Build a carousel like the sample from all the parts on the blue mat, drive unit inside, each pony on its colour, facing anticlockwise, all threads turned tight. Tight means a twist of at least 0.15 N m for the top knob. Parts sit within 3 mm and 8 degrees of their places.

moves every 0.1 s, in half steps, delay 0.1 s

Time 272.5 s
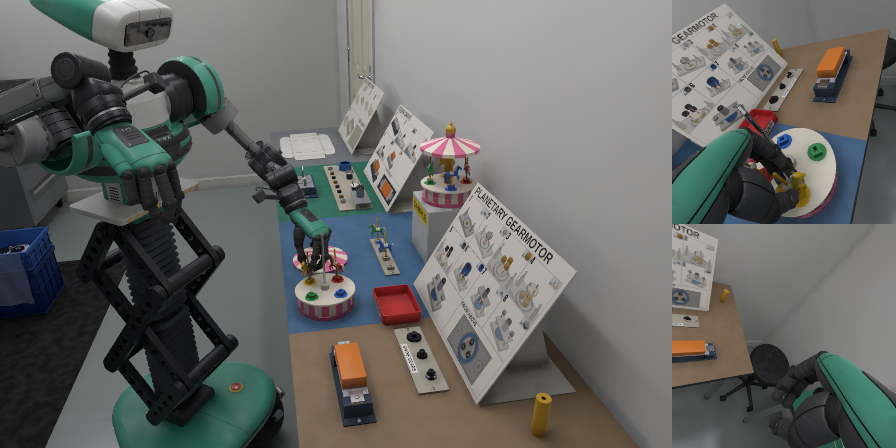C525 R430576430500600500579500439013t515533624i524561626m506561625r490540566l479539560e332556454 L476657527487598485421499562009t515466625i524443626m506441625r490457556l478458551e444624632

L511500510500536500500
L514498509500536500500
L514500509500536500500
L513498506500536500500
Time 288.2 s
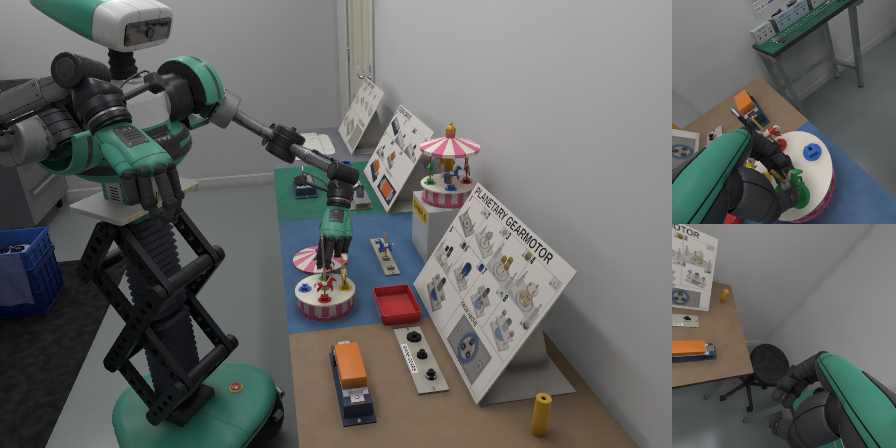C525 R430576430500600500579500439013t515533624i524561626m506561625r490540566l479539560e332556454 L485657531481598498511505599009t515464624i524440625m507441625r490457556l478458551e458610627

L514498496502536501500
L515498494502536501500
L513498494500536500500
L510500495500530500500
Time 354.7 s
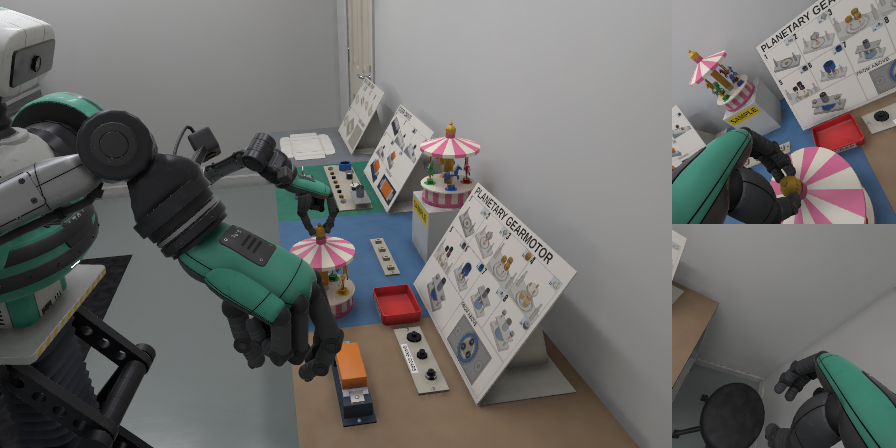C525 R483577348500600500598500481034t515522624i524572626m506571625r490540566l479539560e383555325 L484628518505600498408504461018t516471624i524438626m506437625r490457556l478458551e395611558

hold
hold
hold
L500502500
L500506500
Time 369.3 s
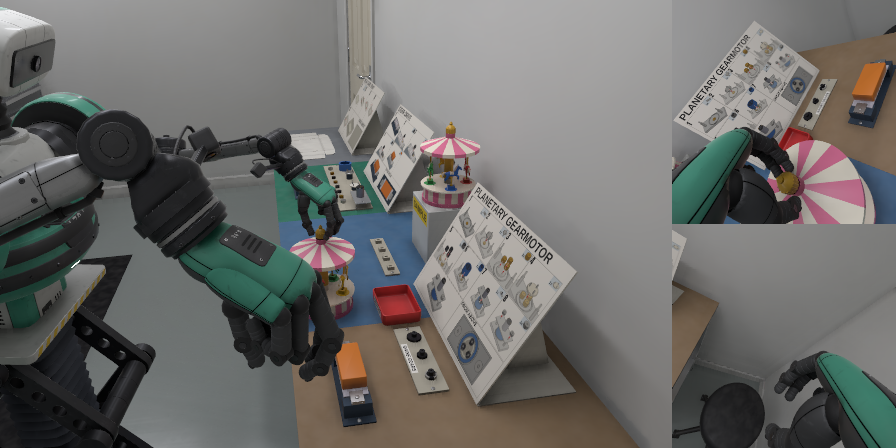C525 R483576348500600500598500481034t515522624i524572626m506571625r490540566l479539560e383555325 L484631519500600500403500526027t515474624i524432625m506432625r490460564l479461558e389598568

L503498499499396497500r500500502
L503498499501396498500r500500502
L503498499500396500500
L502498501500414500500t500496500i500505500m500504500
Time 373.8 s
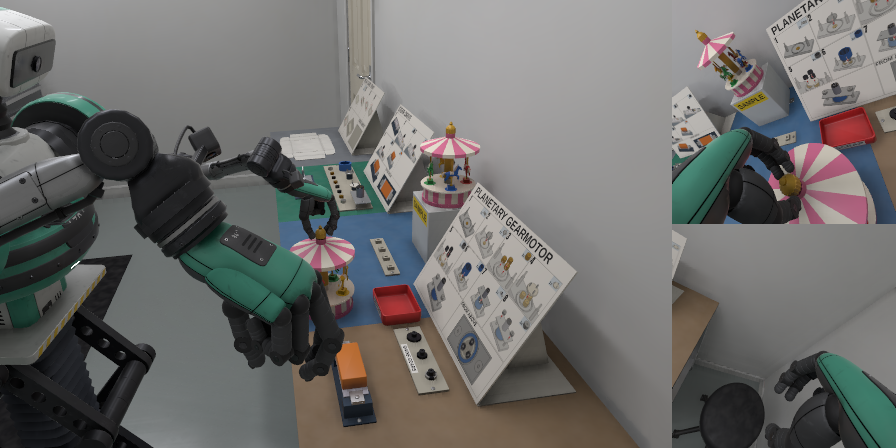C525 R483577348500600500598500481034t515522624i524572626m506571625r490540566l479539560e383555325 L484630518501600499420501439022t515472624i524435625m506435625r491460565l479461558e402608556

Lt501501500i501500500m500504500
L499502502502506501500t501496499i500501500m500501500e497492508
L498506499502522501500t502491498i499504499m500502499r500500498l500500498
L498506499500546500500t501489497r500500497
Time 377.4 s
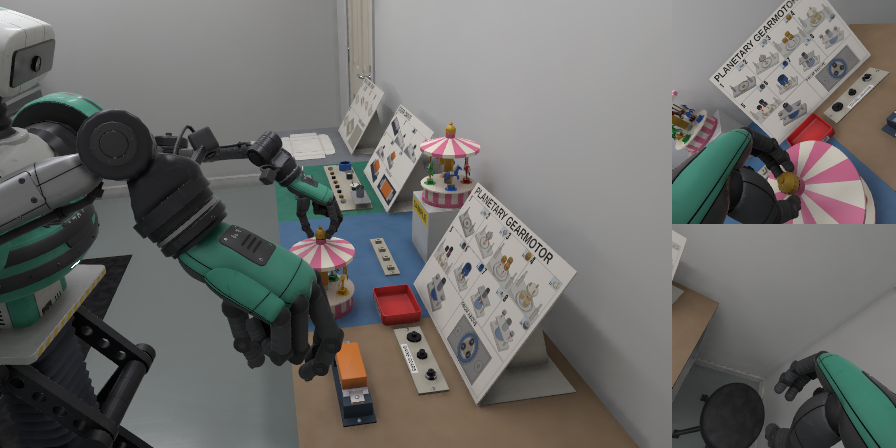C525 R483576348500600500598500481034t515522624i524572626m506571625r490540566l479539560e383555325 L484631518500600500401500486025t515473624i524432625m506433625r490459560l479460554e394600565

L502498501500406500500t500496500i500504500m500502501r500500506l500501505
L501498498502434501500t500495500i500505500m500504501
L500498500502466501500i500505500
Lt501501500i500505500m500505500
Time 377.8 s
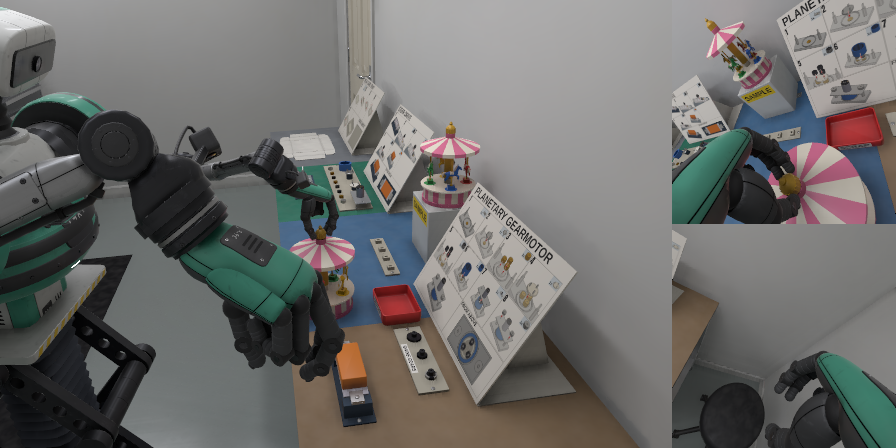C525 R483577347500600500598500481034t515522624i524572626m506571625r490540566l479539560e383555325 L484630518501600500424501435020t514471625i524436626m506435626r490460565l479461559e403607556

L499502502501504503500t502496499i499502499m500502499
L500504500501518503500t502490497i499503498m500503498r500500498l500499498
L498506499500538500500t502485496i499505498m500504498r500500497l501500497
L498506499500572500500l501500497
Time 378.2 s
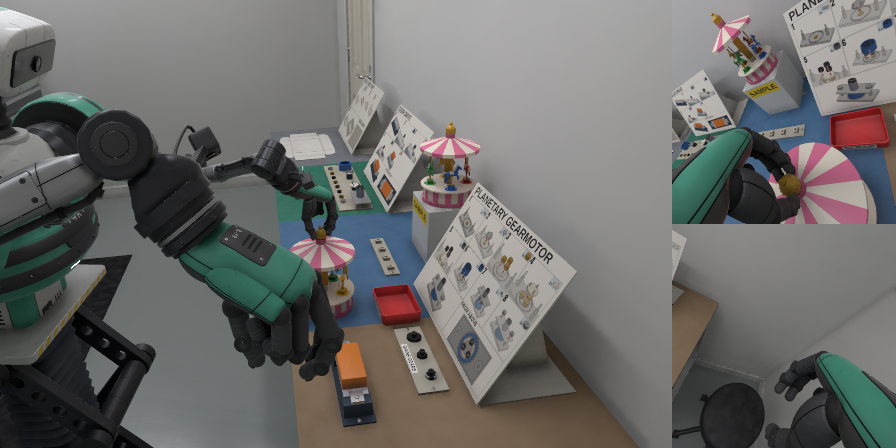C525 R483577348500600500598500481034t515522624i524572626m506571625r490540566l479539560e383555325 L484631518500600500420500440018t515470624i524437625m506437625r490459565l479461558e400606558

L498504499501600503500i499506499r500500497l501499497e439448564
L497504501501612503500r500500497l501500497
L497506501499614502500t501488497i498507498m500505498l500500498
L498506499497612501500r500500497l500500498
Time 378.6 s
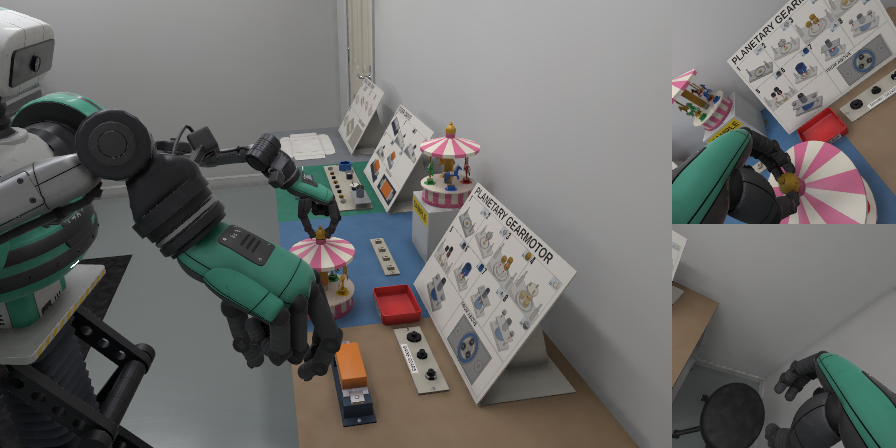C525 R482576348500600500598500481034t515522624i524572626m506571625r490540566l479539560e383555325 L484631519500600501400500504017t515469624i524436626m506437625r490459561l479461555e390595569

L497506501497610501500
L499506502498608499500
L499506502500608500500t501489497r500499498l500499498
L500506500499612502500
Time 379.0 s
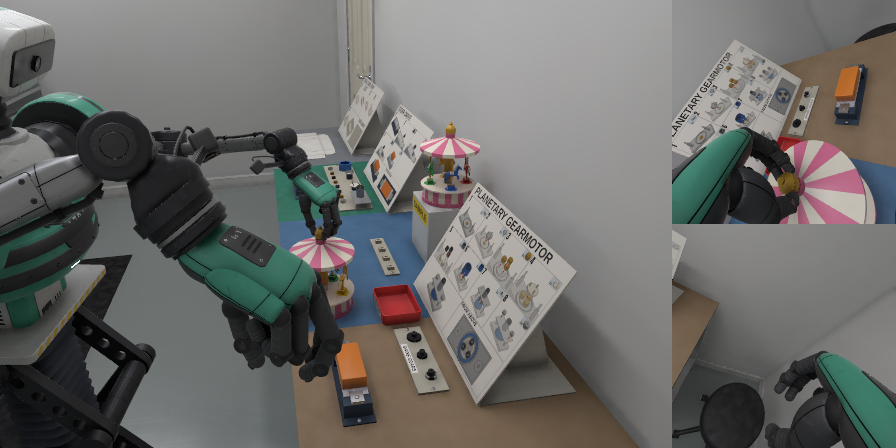C525 R483577347500600500598500481034t515522624i524572626m506571625r490540566l479539560e383555324 L484631519501600500431500572017t515469624i523436625m506436625r490460559l479460553e394595568

L500506500499614502500
L501506498499616502500r499499499l500499499
L499506497501610503500t500492498i500506499m500504499
L497506497501580503500t500497500i500502500m500501500r500500499
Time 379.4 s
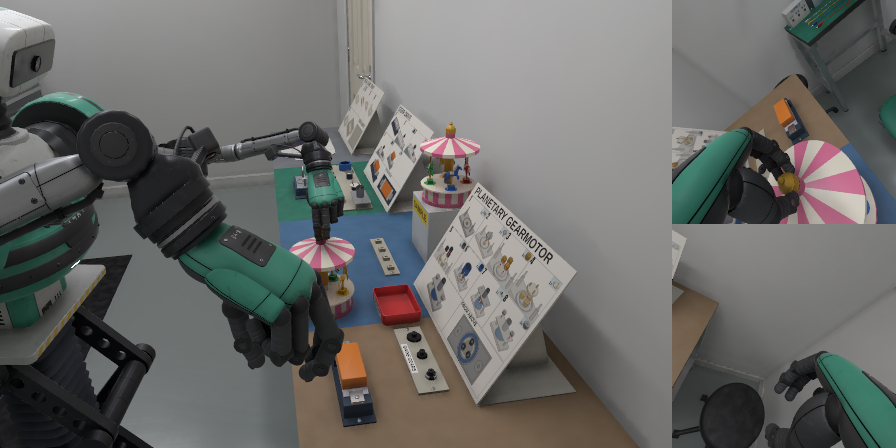C525 R483577348500600500598500481034t515522624i524572626m506571625r490540566l479539560e383555325 L484631518501600499512501599018t514469624i524436625m506437625r490458557l478459551e411597556

L497504497501544503500t501500500i500499500m500499500r501501501l500501501
Lt501500500i499498500m500498500
Lt500501499i500497500m500497500
L498502499500502500500t500501499i500497500m500497500
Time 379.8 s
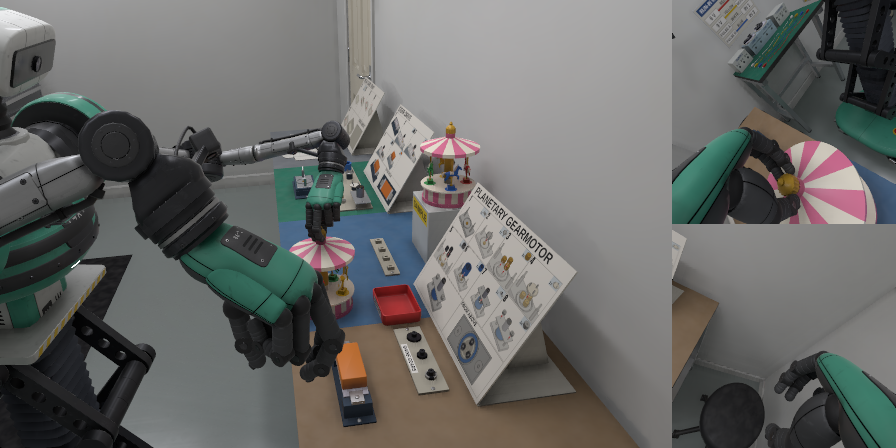C525 R483577348500600500598500481034t515522624i524572626m506571625r490540566l479539560e383555325 L484631518500600499530501595021t514472625i523435625m506435625r491459558l478460552e415596553

hold
L500500500t501501500
L500500500500494500500
L499500502500460500500
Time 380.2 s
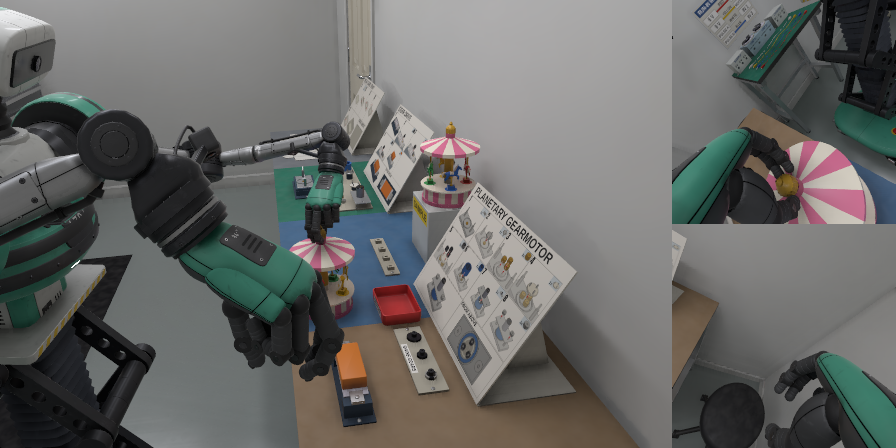C525 R483577347500600500598500481034t515522624i524572626m506571625r490540566l479539560e383555325 L484632518500600499531501595025t514473624i524433625m506433625r491459558l478460552e415596553

L499498504500422500500
L499496504500400500500
L497496503498396499500r499500503l500500502
L497496501499396497500t500501500r499500504l500501503e419482555
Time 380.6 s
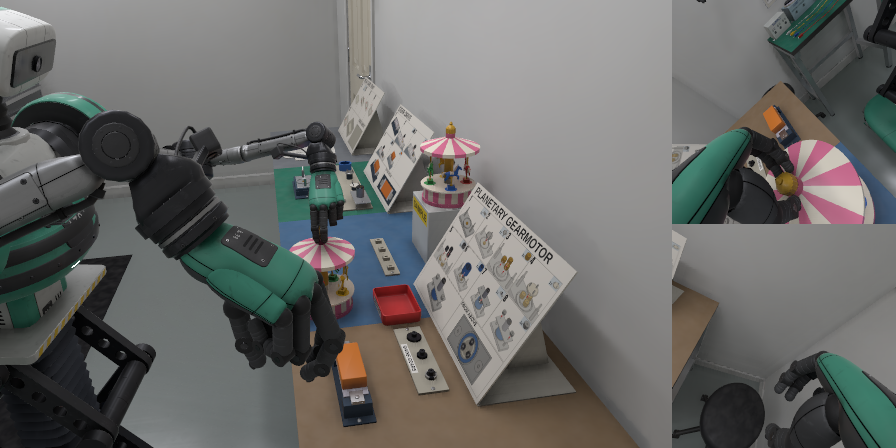C525 R483577348500600500598500481034t515522624i524572626m506571625r490540566l479539560e383555325 L484632519499600500478499598026t515473624i523433625m506433625r491459558l478460552e401598563

L498496499499398497500r499501503
L499496497499398497500r500500502
L499498497499398497500r500500502l501500502
L499496496499396497500r500500502
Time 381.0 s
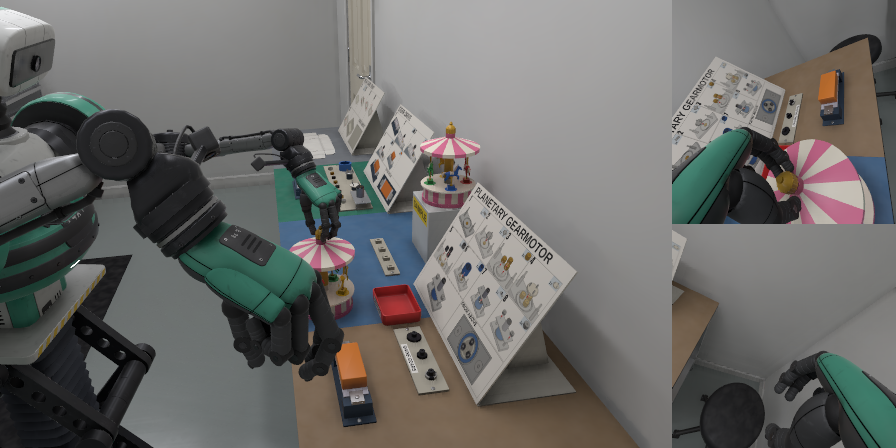C525 R483577348500600500598500481034t515522624i524572626m506571625r490540566l479539560e383555325 L484631519500600500414499551027t515474624i524432625m506432625r490460562l478461555e390593570

L499496496499396497500r500500502
L501498498499396497500r500500502l500500502
L504498501498396499500
L504498499500396500500
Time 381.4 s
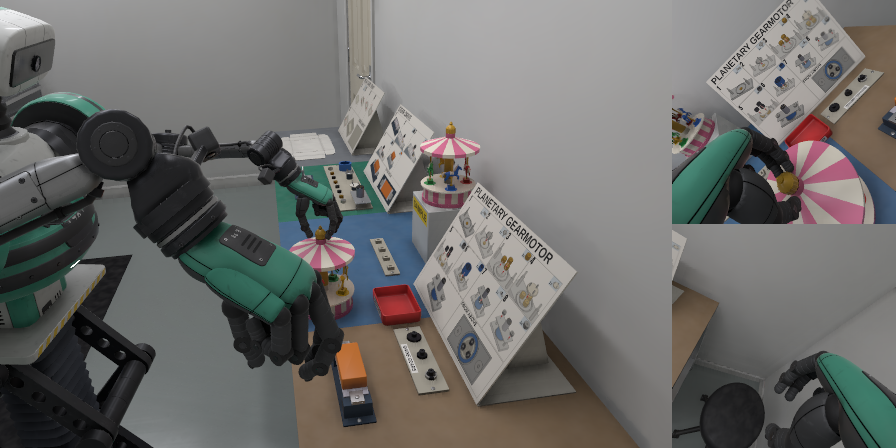C525 R483577348500600500598500481034t515522624i524572626m506571625r490540566l479539560e383555325 L484631518500600500401500489027t515474624i524432625m506432625r490460564l479461557e393598566

L503496499500402500500t500498500i500503500m500502500r500500502l500500502
L501498498502430501500t500496500i500505500m500504500
L500498500502462501500i500505500m500504500r500500501
Lt500496500i500505500m500504500
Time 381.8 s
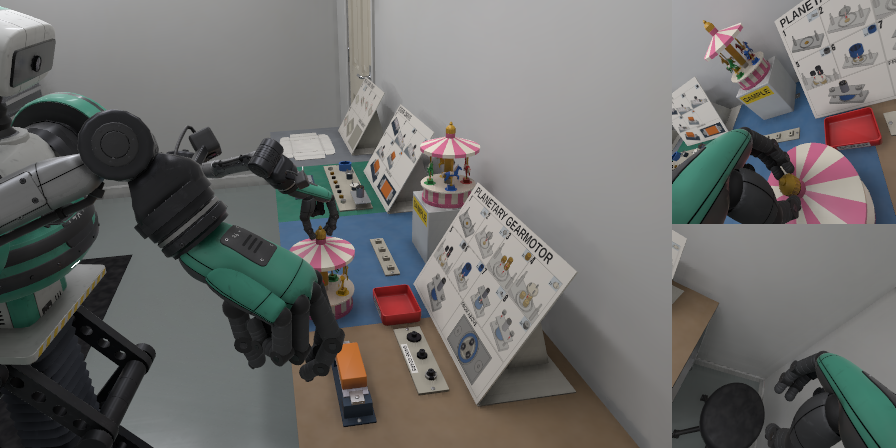C525 R483577347500600500598500481034t515522624i524572626m506571625r490540566l479539560e383555325 L484631518501600500423500437022t515472624i524436625m506435625r490460566l478461560e402606557

L499500502502500501500t500501500i500501500m500505500
L498504499501516503500t501497499i500502499m500501499
L498506499501532503500t501491498i499504499m500502499r500500498l501500498
L498506499500564500500t501486497i499506498m500503498r500500497
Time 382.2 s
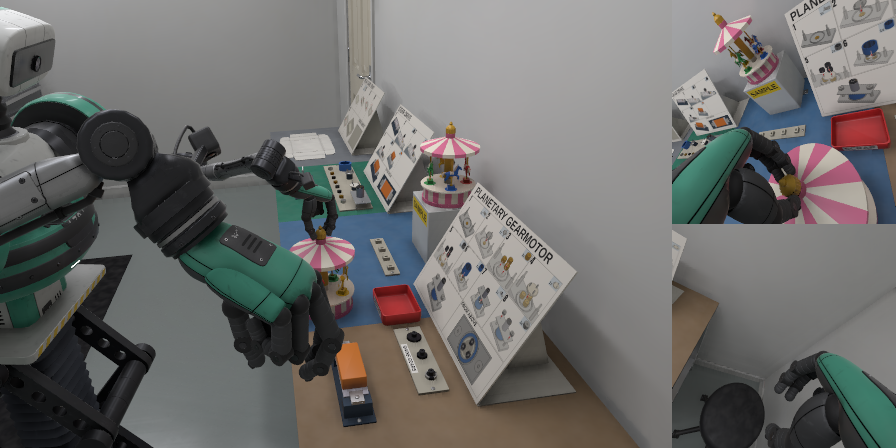C525 R483577348500600500598500481034t515522624i524572626m506571625r490540566l479539560e383555325 L484631518500600500420500440020t515472624i524437625m506437625r490460566l478461560e401605558

L496504501500594500500i499507498m500504499r500500497l501500497e439450562
L496504501499612502500i499507498m500505499r500500497
L496504501499614502500i499508498m500506498r500500497l501500498
L497506501499612502500t500490497r500500497l501500498
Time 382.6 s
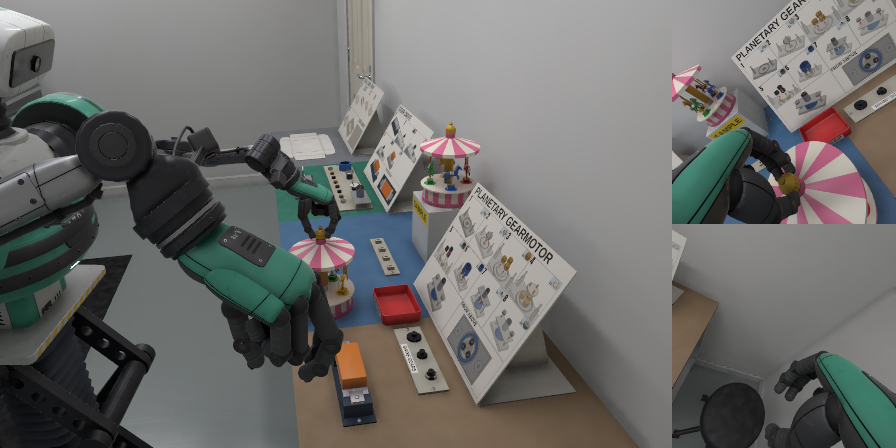C525 R482577348500600500598500481034t515522624i524572626m506571625r490540566l479539560e383555325 L484631518500600501400500500017t515469624i524436626m506437625r490460562l479461556e390595569

L499506502500610500500
L499506502498608499500r500500497l500500498
L499506502497608501500
L499506502499612502500r500499497l500500498
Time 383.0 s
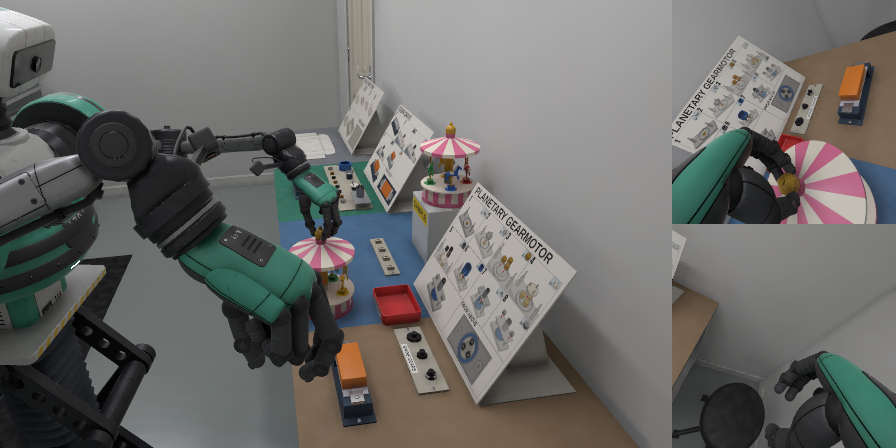C525 R483577347500600500598500481034t515522624i524572626m506571625r490540566l479539560e383555325 L484631518501600500428500569017t515470624i524437626m507437625r490460559l479461554e393594568

L499506502499614502500
L500506500499616502500
L501506498501612503500t500491498i498507498m500505499l500499499
L499504497501586503500t500496499i499503499m500502499
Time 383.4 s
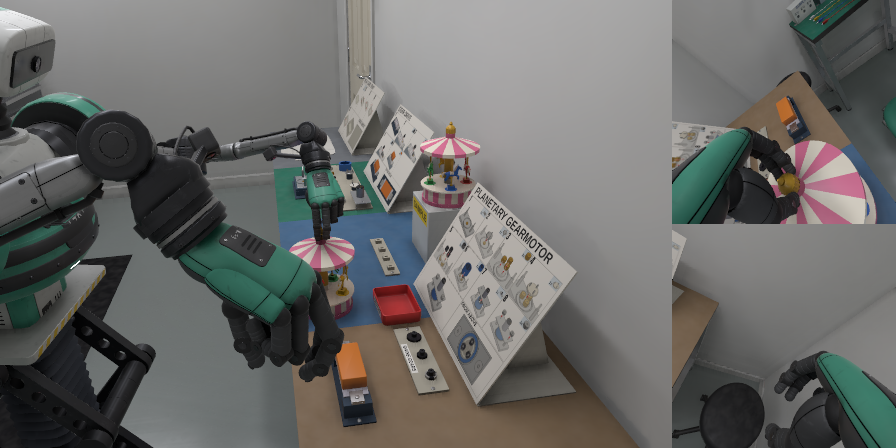C525 R483577347500600500598500481034t515522624i524572626m506571625r490540566l479539560e383555325 L484631518501600499499501600017t515470624i524437626m507437625r490459557l479461552e410597557

L498504499501550503500t500499500i500499500m500499500l500500501
L497504501500522500500t500500499i501498500m500498500r500500501l500501501
Lt500501499i500497500m500497500
Lt500502500i500497500m500497500
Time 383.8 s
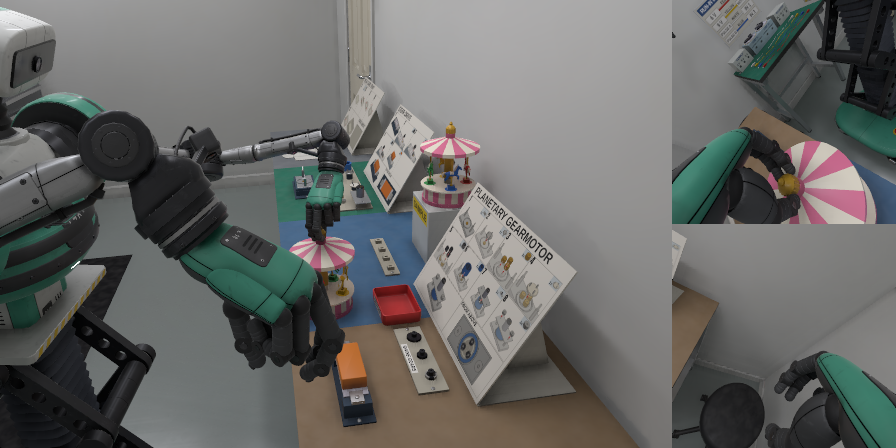C525 R483577348500600500598500481034t515522624i524572626m506571625r490540566l479539560e383555325 L484631518500600499531501595021t515472624i524436625m507436625r490459558l478460553e415596553

Lm500497500
L500500500501498503500
L500500500502468501500i500498500r500500502l501500502
L499498502500428500500r500502503l501501503
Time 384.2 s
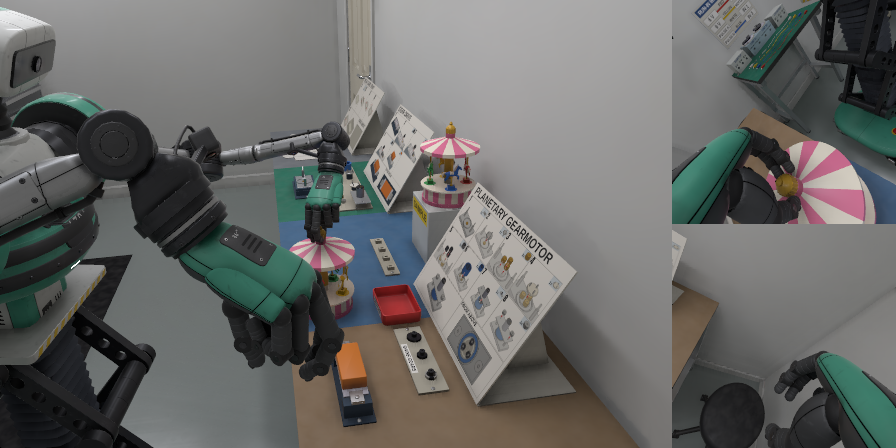C525 R483577348500600500598500481034t515522624i524572626m506571625r490540566l479539560e383555325 L484632518499600500529500596026t515474624i524433626m507433625r491459558l478461553e414596554

L499498504498404499500r500501506l500500504
L497496503498396499500m500500501l500500503e414492562
L497496501499396497500t500501500l500500503
L498496499499396497500r500500502
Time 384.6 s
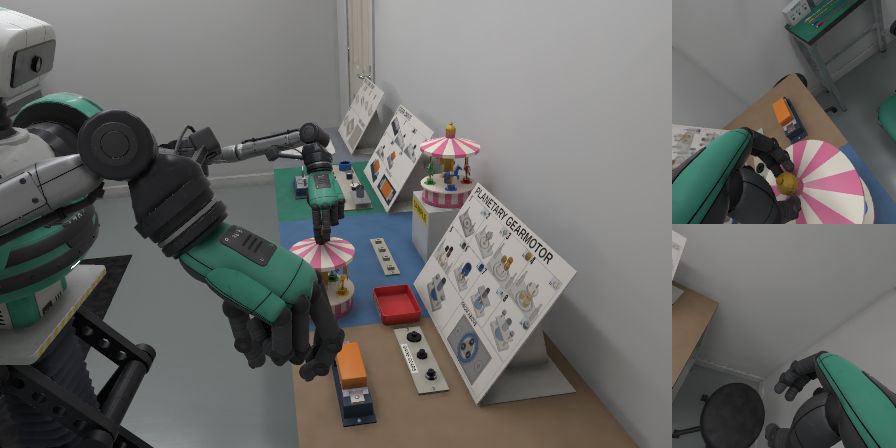C525 R483576348500600500598500481034t515522624i524572626m506571625r490540566l479539560e383555325 L484631519499600500464499593027t515474624i524432626m507432625r491460564l479461557e398596566

L499498497499396497500l500500502
L497498497499398497500
L497498495499398497500r499499501
L499496496499398497500
